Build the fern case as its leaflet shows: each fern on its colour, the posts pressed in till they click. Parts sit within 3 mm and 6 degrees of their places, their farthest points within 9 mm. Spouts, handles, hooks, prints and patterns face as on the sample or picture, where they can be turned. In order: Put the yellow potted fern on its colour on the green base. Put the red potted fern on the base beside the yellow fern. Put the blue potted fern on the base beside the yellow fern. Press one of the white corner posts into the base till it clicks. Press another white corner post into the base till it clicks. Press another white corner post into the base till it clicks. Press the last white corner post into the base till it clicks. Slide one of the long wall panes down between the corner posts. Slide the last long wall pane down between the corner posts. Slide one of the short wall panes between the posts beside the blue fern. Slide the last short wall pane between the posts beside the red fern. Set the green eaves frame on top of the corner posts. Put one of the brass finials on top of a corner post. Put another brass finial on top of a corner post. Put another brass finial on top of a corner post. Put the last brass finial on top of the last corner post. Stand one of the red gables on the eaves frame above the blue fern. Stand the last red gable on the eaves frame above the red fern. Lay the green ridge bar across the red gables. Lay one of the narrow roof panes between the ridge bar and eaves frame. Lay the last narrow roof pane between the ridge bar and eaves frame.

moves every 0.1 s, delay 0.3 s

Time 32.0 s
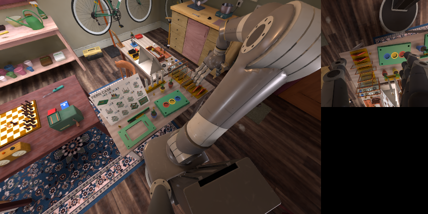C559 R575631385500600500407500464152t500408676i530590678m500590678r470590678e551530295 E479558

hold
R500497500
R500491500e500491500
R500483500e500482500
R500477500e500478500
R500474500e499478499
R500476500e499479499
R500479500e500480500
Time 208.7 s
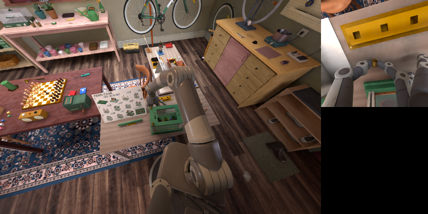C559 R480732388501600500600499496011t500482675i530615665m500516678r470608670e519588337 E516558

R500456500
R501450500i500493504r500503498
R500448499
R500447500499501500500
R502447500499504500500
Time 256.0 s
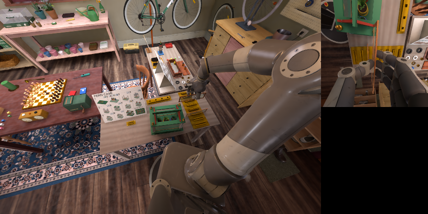C559 R556661369499600508481492598000t500488676i530509678m500509678r470509678e569534287 E516558

R458502466497501500500
R458505466498501500500
R458509466498501500500
R460512467498502500500
R462514469497502500500e494501504
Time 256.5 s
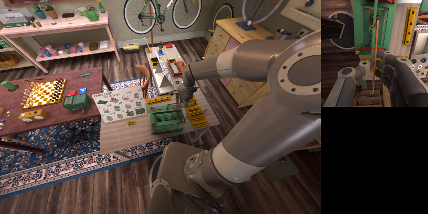C559 R532660350501600504484496599000t500488676i530509678m500509678r470509678e554527275 E516558

R467516474
R480517483
R491516493499501501500
R498509498
R500503500
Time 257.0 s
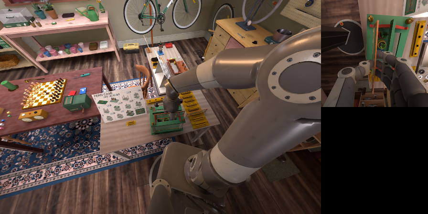C559 R512667334502600501486499599000t500488676i530509678m500509678r470509678e548526275 E516558

hold
R500500500
hold
hold
hold
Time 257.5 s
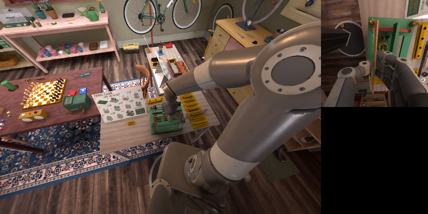C559 R511671333501600500487500599000t500488676i530509678m500509678r470509678e549528279 E516558

R500504500
R500508502
R500510502
R500511501
R500511499
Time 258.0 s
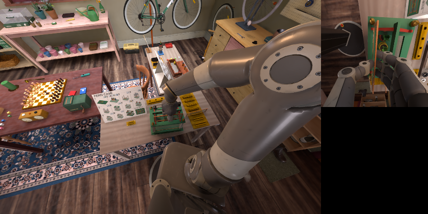C559 R511672333501600500488500599000t500488676i530509678m500509678r470509678e549528280 E516558

R500509499t500510496i500495498m500496498r500496498
R500505500t500503498i500498499m500498499r500498499
R500502500t500499500i500501500m500501500r500501500
R500501500t500498500i500502500m500502500r500502500
Rt500497500i500503500m500503500r500503500
